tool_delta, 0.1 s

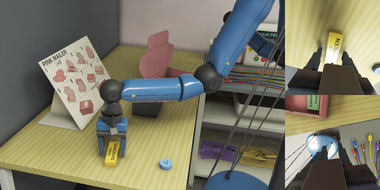R 398 477 1431, -21 97 -6, 24 12 96, 34. L -81 594 800, 0 100 0, 100 0 -4, 61. Base. Camera 617, 1 43 90, 100 -3 0

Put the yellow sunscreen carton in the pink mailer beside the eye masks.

R500500500 L501500509500500500497 B500500500
